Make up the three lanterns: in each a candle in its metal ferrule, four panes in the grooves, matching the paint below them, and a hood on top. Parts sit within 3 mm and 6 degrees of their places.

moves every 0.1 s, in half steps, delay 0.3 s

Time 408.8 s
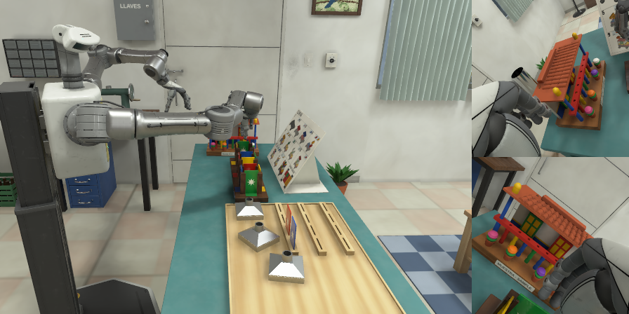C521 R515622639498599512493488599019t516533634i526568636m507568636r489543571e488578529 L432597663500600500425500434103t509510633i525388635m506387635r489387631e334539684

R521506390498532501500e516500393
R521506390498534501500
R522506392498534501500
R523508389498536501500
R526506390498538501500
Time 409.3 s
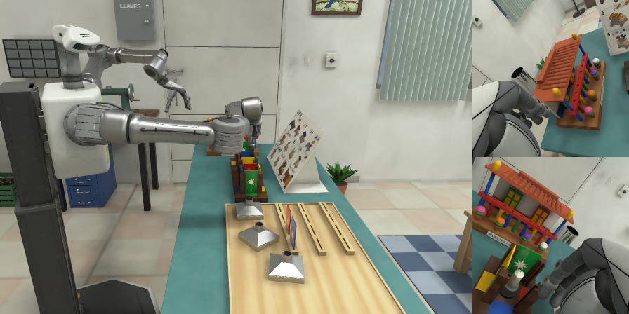C521 R521623611502599512521488597019t516533634i526568636m507568636r489543571e496578497 L432597663500600500425500434103t509510633i525388635m506387635r489387631e333539684

R524504391500536500500
R524504391500536500500
R522506392498538501500e481496420
R523506394498538501500e479496428
R523506394498538501500e477498432
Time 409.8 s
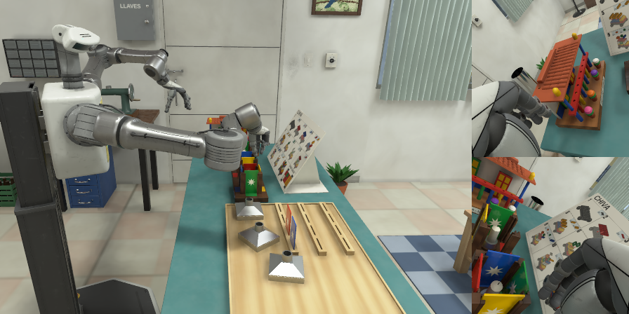C521 R527624582505599511551488585019t516533634i526568636m507568636r489543571e494580470 L432597663500600500425500434103t509510633i525388635m506387635r489387631e333539684

R524506391498538501500e473496430
R524506391497538499500
R524504391497538499500
R523504394498536501500
R523506394498536501500
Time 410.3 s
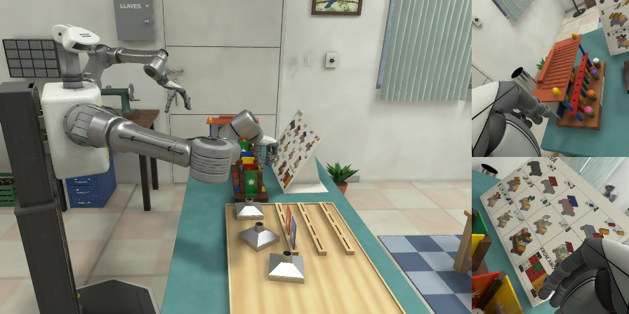C521 R533626554508599508577489562019t516533634i526568636m507568636r489543571e487580449 L432598663500600500425500434103t509510633i525388635m506387635r489387631e334539684

R525506393498536501500
R522506392498534501500e467476450
R522504392497532499500e467474455
R522504392497532499500e466476457
R523504394500530500500e466474460
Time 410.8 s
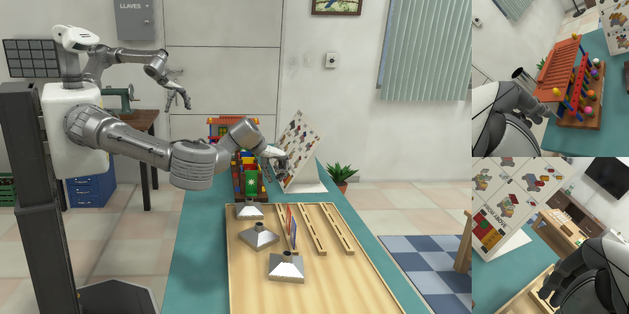C521 R539628526510599505593489534019t516533634i526568636m507568636r489543571e478577433 L432597663500600500425500434103t509510633i525388635m506387635r489387631e334539684

R524506395500528500500
R522502406497520499500
R514504425498510501500
R508500453
R502498477
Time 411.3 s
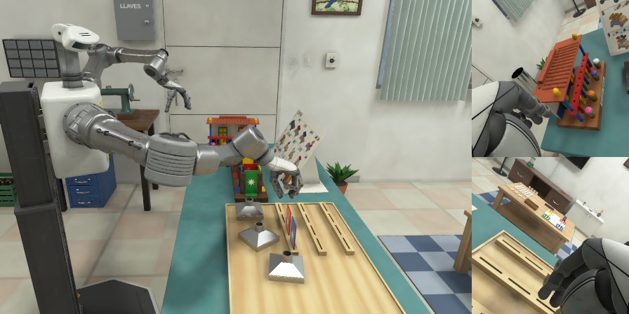C521 R545630498510599502599490508019t516533634i526568636m507568636r489543571e468569421 L432597663500600500425500434103t509510633i525388635m506387635r489387631e334538684

R499498494499500498500
R498498501
hold
R498506501
R498522501
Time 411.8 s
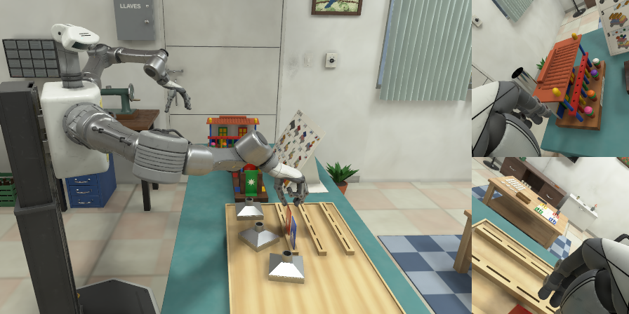C521 R547630489510599501599490506019t516533634i526568636m507568636r489543571e463566417 L432597663500600500425500434103t509510633i525388635m506387635r489387631e334538684

R497536499
R497540499
R497532499t501503500i500495500m500496500
R498516501t501505500i500493499m500494499
R497506499i500493499
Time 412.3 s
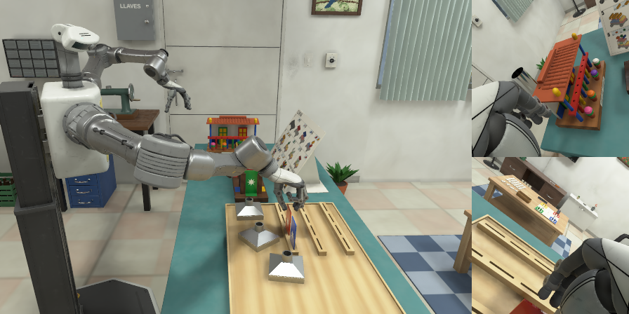C521 R547635489510599501599490506019t516533634i526568636m507568636r489543571e464568417 L432597663500600500425500434103t509510633i525388635m506387635r489387631e334538684

R497502499t501504500i500494500m500495500
Rt501504500i500495500m500496500
R498500501t501504500i500495500m500495500
Rt501504500m500495500
Rt500502499i499498499m500499500
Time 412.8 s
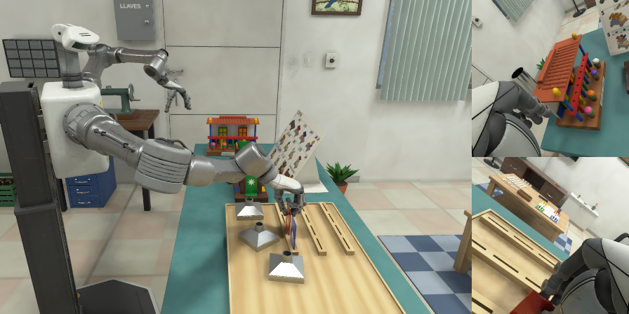C521 R547639489510599501599490506005t517539634i526559636m507561635r489543571e464571417 L432597663500600500425500434103t509510633i525388635m506387635r489387631e334538684

Rt501508497i498496498m499498498r500500498
Rt501514495i498493497m499496497r500500497
Rt501515495i498492497m499495497r500500497
Rt501514495m500494497r500500497
Rt501514495i498491497r500500497
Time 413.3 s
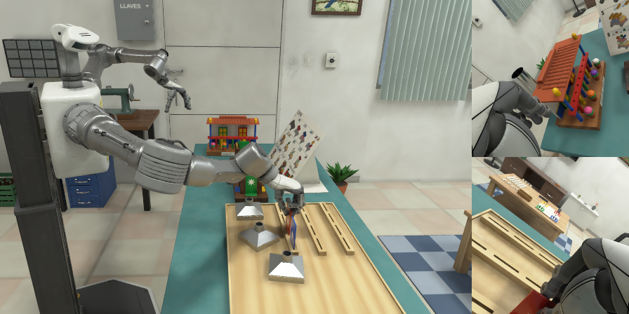C521 R547640490510599501599490506000t517541634i526557635m506558635r489543570e464571417 L432597663500600500425500434103t509510633i525388635m506387635r489387631e334538684

R497498502t501514495r500500497
Rt501514495r500500497
Rt501514495r500501497
Rt501514495r500501497
Rt501514495
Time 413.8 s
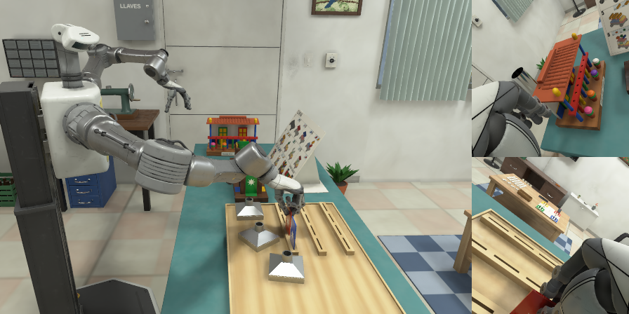C521 R547640490510599501599490506000t517542634i526556636m507557634r489543566e464572417 L432597663500600500425500434103t509510633i525388635m506387635r489387631e334538684

R498496501t501514495r500501498
R498474501t501514495
R498446504t501514495r500501499
R493424526t501514495r499502499
R488416552t500514495
R483432582t500514495e541500543
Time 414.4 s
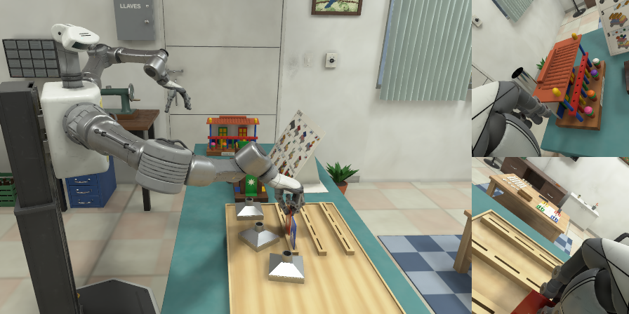C521 R547638490510599501599490506000t517542634i526556636m507557634r489545561e464571417 L432597663500600500425500434103t509510633i525388635m506387635r489387631e334538684

R481456602t500514495e555520558
R479474614t500514495e563530571
R479480614t500514495
R477480614t500514495
R477478614t500514495m499495498
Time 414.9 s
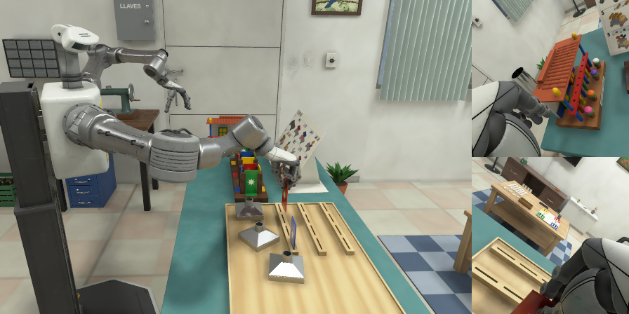C521 R545621506511599501599489506000t517542634i526556636m507557634r488547560e471569424 L432597663500600500425500434103t509510633i525388635m506387635r489387631e334539684

R476480612500498500500t500514495
R478482613t500514495
R478482613t500514495e541510607
R478482613t500514495e534502608
R477482611t500514495
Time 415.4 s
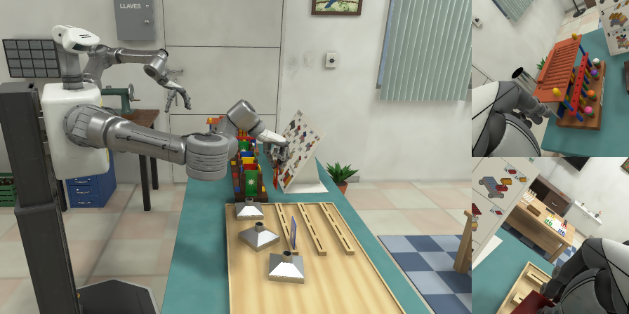C521 R540616536510599501599490506000t517542634i526556636m506558635r488547560e486576447 L432597663500600500425500434103t509510633i525388635m506387635r489387631e334539684

R477482611t500514495
R477480611t500514495
R477480611502498499500t500514495
R477482611t500514495e501492610
R479482610t500514495e494486612
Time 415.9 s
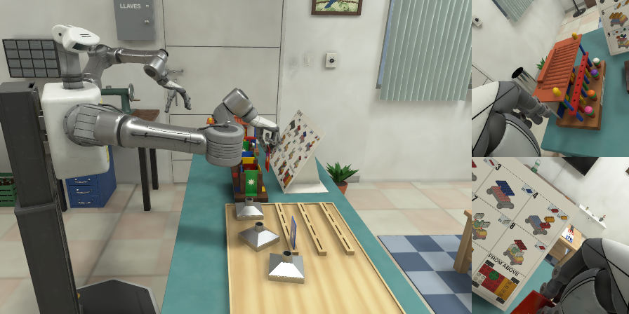C521 R535612566510599500599490506000t517542634i526556636m506557635r488547560e495578475 L432597663500600500425500434103t509510633i525388635m506387635r489387631e334539684

R479480610t500514495e488486616
R479480610t500514495e480486616
R479480610t500514495e473482616
R479480610502498499500t500514495e466480616
R479480610t499514495e457478612
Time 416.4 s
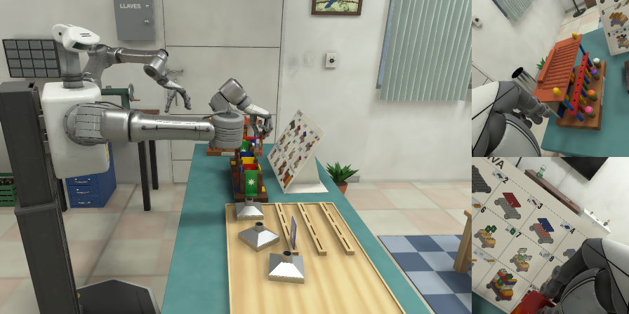C521 R530608596510600500599490507000t517542634i526556636m506557635r488547560e495575505 L432598663500600500425500434103t509510633i525388635m506387635r489387631e334538684

R480484607t499514495i497491496
R481500602t499514495
R483524591t499514495
R489540559t499514495
R496544524t499514495
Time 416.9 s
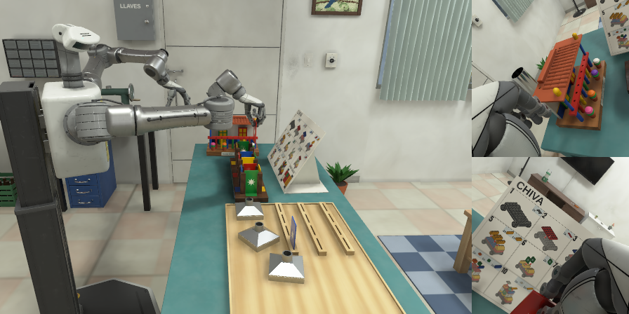C521 R525603625509600500599491508000t517542634i526556636m506557635r488547560e485569534 L432597663500600500425500434103t509510633i525388635m506387635r489387631e334538684

R502530499t499514495
R501510494t499514495
Rt499514495
Rt499514495
Rt499514495
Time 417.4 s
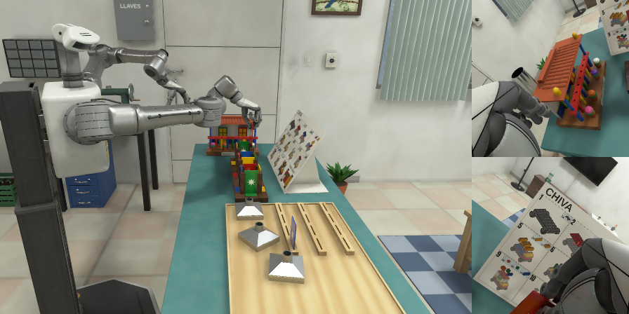C521 R523612639510599500599490508000t517542634i526556635m506557635r488547560e477573548 L432598663500600500425500434103t509510633i525388635m506387635r489387631e334538684

Rt499514495
R500498493t499514495
R502498492t498514495
Rt498514495
R500498496t498514495
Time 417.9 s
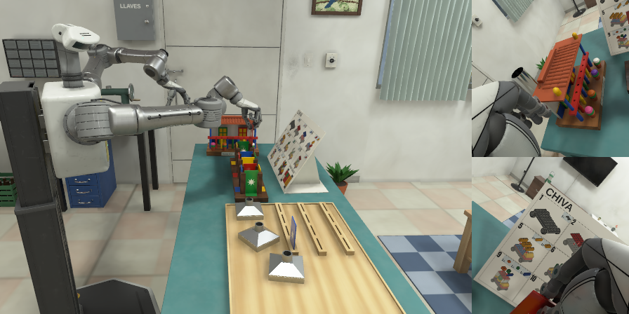C521 R523612639510599501599490508000t517542634i526556635m506557635r488547560e477574548 L432598663500600500425500434103t509510633i525388635m506387635r489387631e334538684

Rt498514495
Rt498514495
R497500495499504498500t498514495
R499502494499510498500t498514495
R497502495499514498500t498514495
Rt498514495
Rt498514495
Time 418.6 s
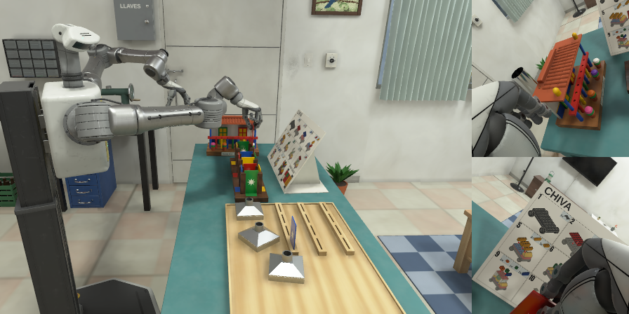C521 R523612639511599501599489507000t517542634i526556635m506557635r488547560e477574547 L432597663500600500425500434103t509510633i525388635m506387635r489387631e334538684

R500498496t498514495
Rt498514495
Rt497514495
Rt497514495
R499502498t497514495
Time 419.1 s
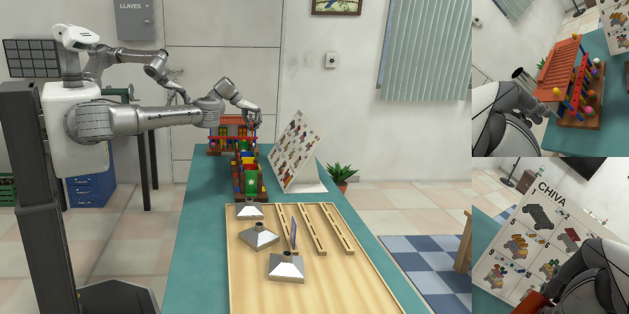C521 R523613638511599499599489501000t517542634i526556635m506557635r488547560e475574549 L432597663500600500425500434103t509510633i525388635m506387635r489387631e334538684

R499508498t497514495
R498512497t497514495
Rt497514495
Rt497514495
Rt497514495
Rt497514495
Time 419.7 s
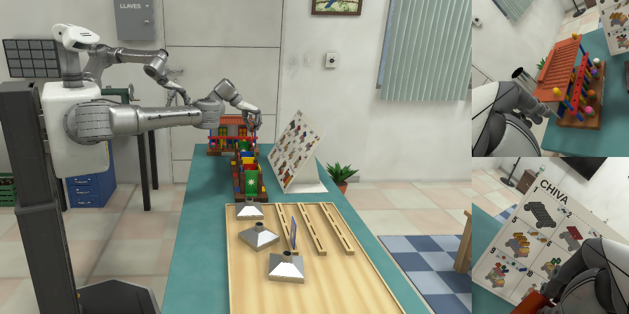C521 R523615638511599499599489501000t517542634i526556635m506557635r488547560e475575550 L432597663500600500425500434103t509510633i525388635m506387635r489387631e334538684

Rt497514495
R500500496t497514495
R500516496t497514495
R500536496t496514495i497492497m500495497e496516505
R498552497t496514495e494524506
R498558497t496513495
R498560497t496513495m500495498
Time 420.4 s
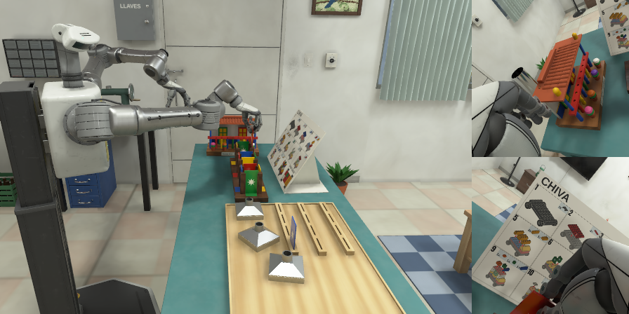C521 R523618638511599499599489501000t517542634i526556635m506557635r488547560e475576549 L432597663500600500425500434103t509510633i525388635m506387635r489387631e334538684

R500560496t496513495
R500546496t496514495
R498532497t496512496i499493497m500496498
R498516497t498505498i500497499m500498499
R498508497t500500499i500501500m500501500
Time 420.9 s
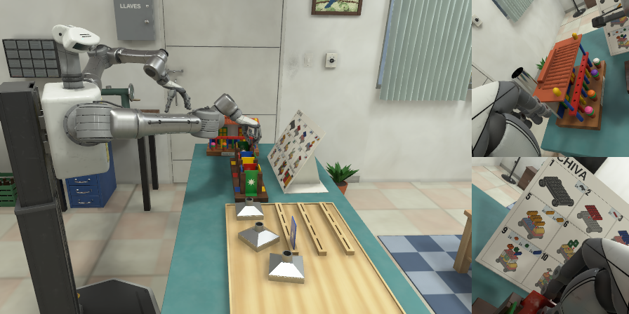C521 R523633638511599499599489501000t517542634i525556635m507557635r488547560e474584549 L432597663500600500425500434103t509510633i525388635m506387635r489387631e334539684

Rt500499500
Ri499501500m500501500
Rt500499500i499501500m500501500
Rt500498500i500503500m500503500
Rt499494500i500507500m500506500r500499502
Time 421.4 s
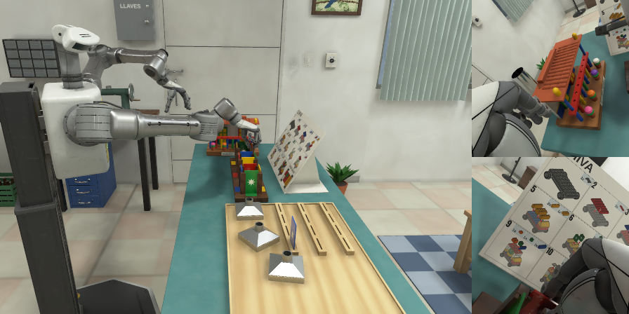C521 R523637638511599499599489501002t517540634i525557636m507558635r488547560e473587550 L432597663500600500425500434103t509510633i525388635m506387635r489387631e334539684

Rt499493500i501510500m500508500r500499505
Rt499495500r500499506
R498496497t500498500r500499506
Rr501499505
Rr501498504
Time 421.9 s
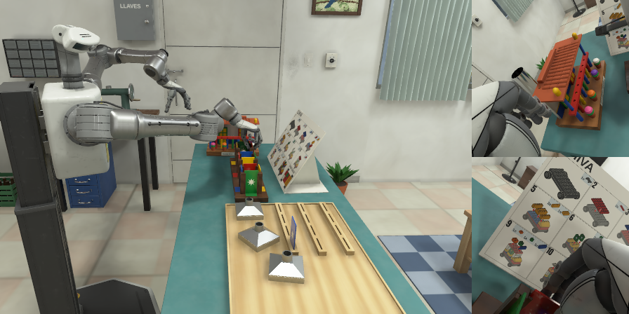C521 R523637638511599499599489501013t516535634i525564636m507565635r488546562e473587550 L432597663500600500425500434103t509510633i525388635m506387635r489387631e334539684

hold
Rr500499502
R498488497
R498468497
R500448488e510470494
R503432467
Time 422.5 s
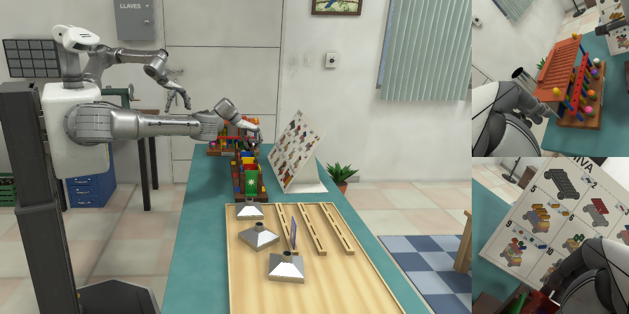C521 R523637638511599499599489501019t516533634i526568636m507568635r489544571e473587550 L432597663500600500425500434103t509510633i525388635m506387635r489387631e334539684

R509432438
R514458409
R517488388e558506400
R520502381e552510390
R518504381e543512391
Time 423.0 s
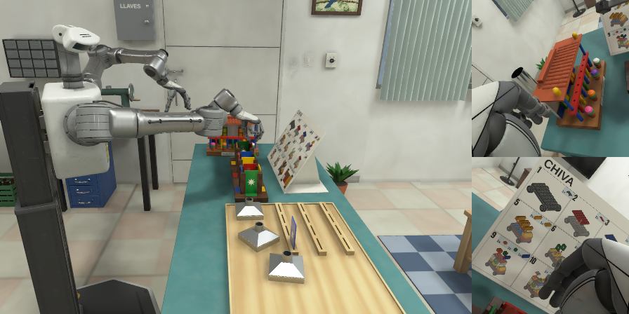C521 R524624633512599500599488501019t516533634i526568636m507568635r489543571e480581543 L432598663500600500425500434103t509510633i525388635m506387635r489387631e334539684

R517506383499498503500e534514389
R518506381e527514389
R519506380e520510389
R520506381e513506388
R519506382e507500390
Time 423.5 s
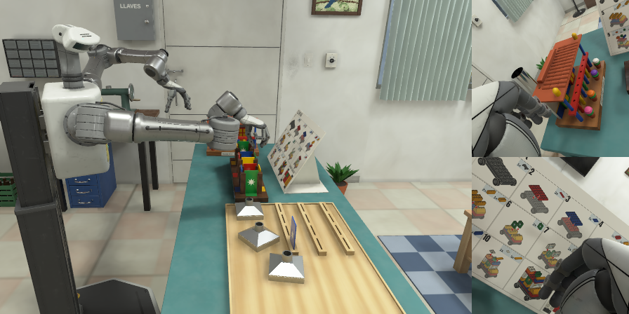C521 R528623604512599500599488501019t516533634i526568636m507568635r489543571e492583513 L432598663500600500425500434103t509510633i525388635m506387635r489387631e334539684

R519506382e501498391
R519504382498498501500e493498387
R519506382e487494388
R517506383e481486390
R517504383
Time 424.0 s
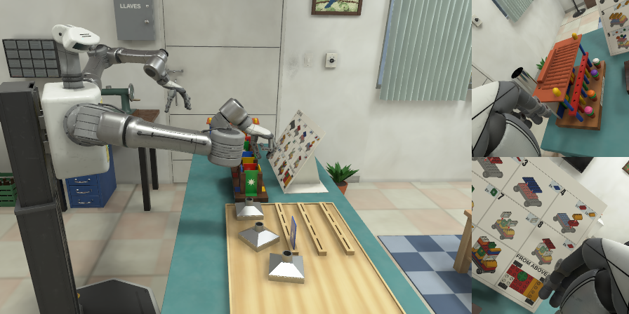C521 R533624573512599500599488502019t516533634i526568636m507568635r489543571e495584483 L432597663500600500425500434103t509510633i525388635m506387635r489387631e333539684

R517504383501500502500
R517504383
R519504382500498500500
R518504385e454470411
R518504385e449464414
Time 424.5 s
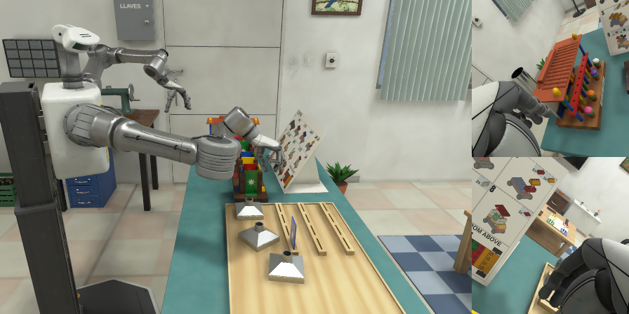C521 R537626543511599500599489503019t516533634i526568636m507568635r489543571e489581454 L432597663500600500425500434103t509510633i525388635m506387635r489387631e333539684

R518504385e449462421
R518506385e445460426
R518504385
R518502385500498500500
R516504386
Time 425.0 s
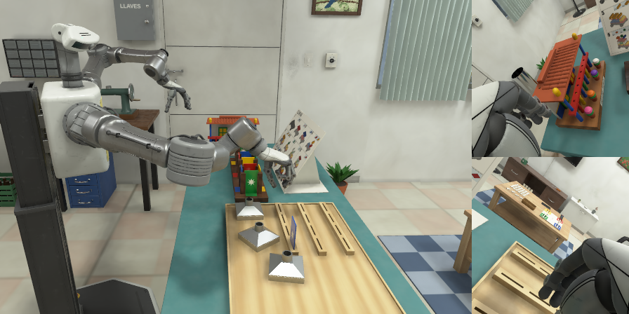C521 R542628513511599501599489504019t516533634i526568636m507568635r489543571e475573429 L432597663500600500425500434103t509510633i525388635m506387635r489387631e334538684

R516504386
R515502396
R513500419500500500500
R508500445
R502500473
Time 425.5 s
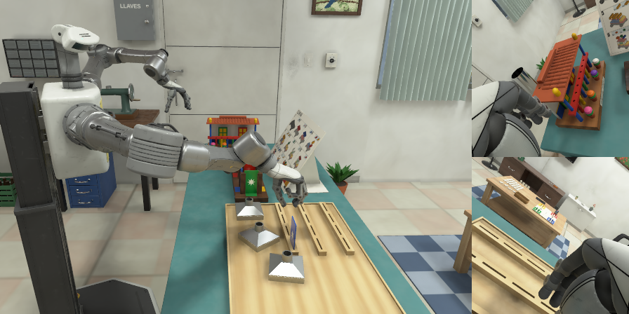C521 R546629486511599501599489505019t516533634i526568636m507568635r489543571e459561414 L432597663500600500425500434103t509510633i525388635m506387635r489387631e334539684

hold
hold
hold
hold
hold
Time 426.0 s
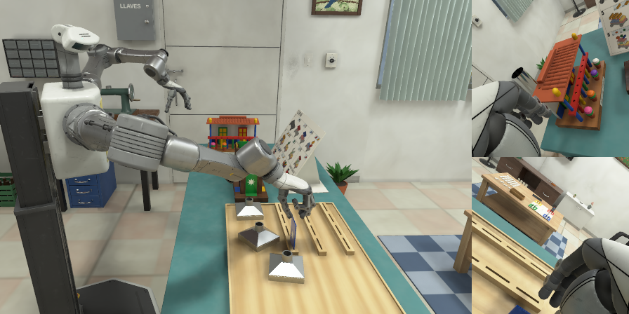C521 R548630470511599501599489505019t516533634i526568636m507568635r489543571e454556411 L432597663500600500425500434103t509510633i525388635m506387635r489387631e334539684

R496498505
R496500505
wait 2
R497500499
R497516499
R498532501
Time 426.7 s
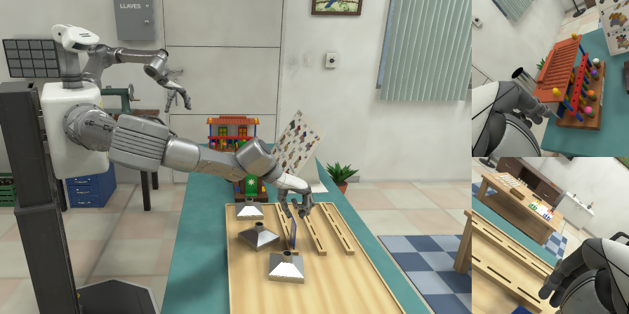C521 R548630471511599501599489505019t516533634i526568636m507568635r489543571e454557411 L432597663500600500425500434103t509510633i525388635m506387635r489387631e334539684

R498540501
R498536501t500501500i500498499m499499500
R497522499t501504501i500494500m499496501
R497508499i500495500m500496500
R497502499t501504500i500496500m500495500
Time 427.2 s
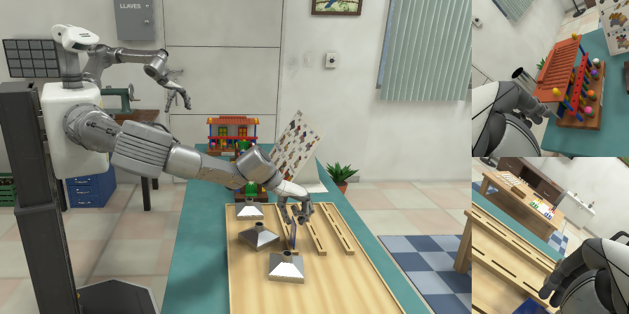C521 R548637471510599501599490505019t516533634i526568636m507568635r489543571e455560411 L432597663500600500425500434103t509510633i525388635m506387635r489387631e334539684

Rt501506500i500494500m500494500
R497500499t501506500m500495500
Rt501505500i500494500m500495500
Rt501505500i500496500m500495500
Rt500505498i499497499m500498499
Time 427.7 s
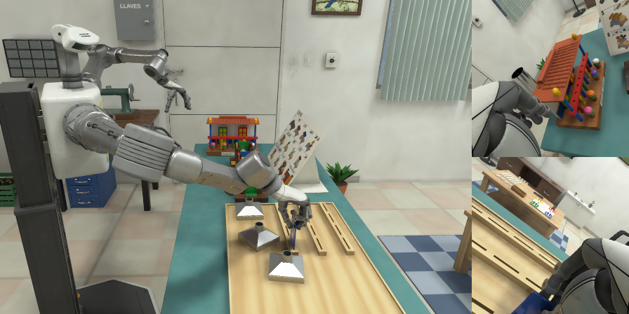C521 R548639471511599501599489505005t517539635i526560636m507560636r489543571e456562411 L432597663500600500425500434103t509510633i525388635m506387635r489387631e334539684

Rt501511496i498495498m500497497r500500497
R498500501t502517493i498493496m499494495
R498494501t502516494r500500497
R498472501t501516495i498491497m499492497r500500497
R497444502t501515495i498491497r500500497
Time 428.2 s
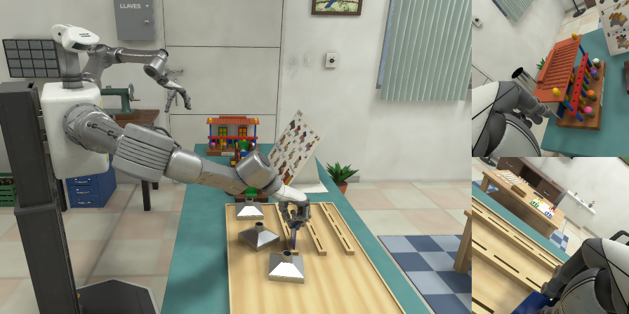C521 R548639471511599501599489505000t517542634i525557636m507558635r489544570e456562411 L432597663500600500425500434103t509510633i525388635m506387635r489387631e334539684

R493418516t501515495r500500497
R488404533500498500500t501516494r500501497
R483412560500490500500t501516494r500501497
R480430581498480501500t501516494r500501497
R478452596498474501500t501516494r500501497e531504523
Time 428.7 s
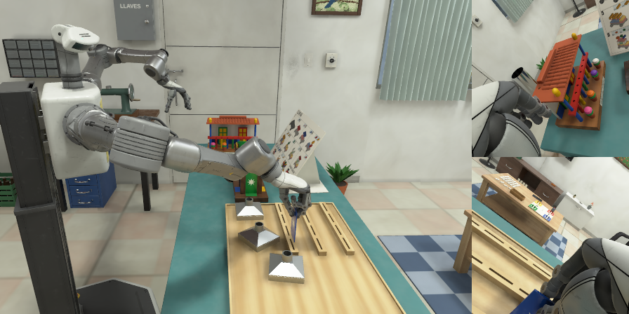C521 R548627473511599501599489505000t517543635i526557636m506557635r489544565e454557411 L432597663500600500425500434103t509510633i525388635m506387635r489387631e334539684

R476464602500472500500t501516494m500493496e540514530
R473474609500470500500t501516494r500501499e543522532
R472482607501468502500t501516494r500501499
R472486607501466502500t501516494
R473484609502464499500t501516494
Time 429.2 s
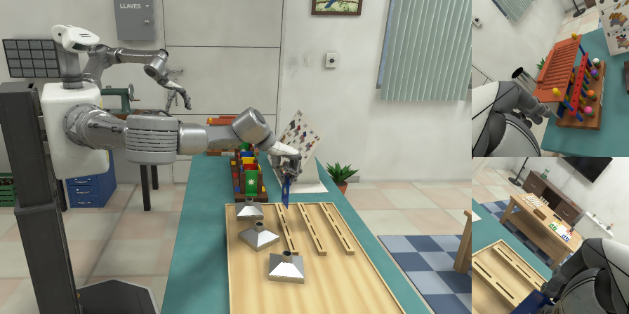C521 R543613496510599502596490525000t517543635i526557636m507557635r489545561e460556415 L432597663500600500425500434103t509510633i525388635m506387635r489387631e334539684

R473486609502464499500t501516494
R472484607502464499500t501516494
R474484606500464500500t501516494
R472484607501462502500t501516494e548514566
R473484609503462501500t501516494e546510570
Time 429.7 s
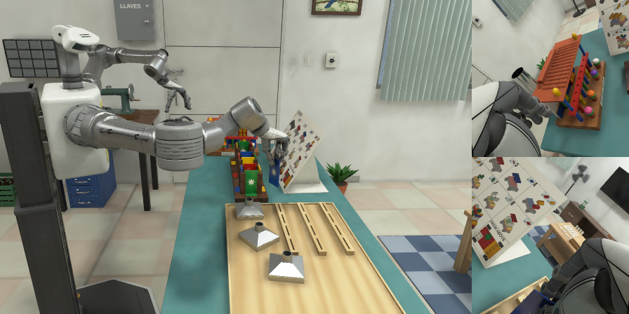C521 R537610522509599505586490551000t517543634i526557636m507557635r489546560e472562426 L432597663500600500425500434103t509510633i525388635m506387635r489387631e334539684

R475484607502462499500t501516494e544506574
R472486607502462499500t501516494
R472482607502462499500t501516494
R474484606501464502500t501516494
R474484606501464502500t501516494m499494497
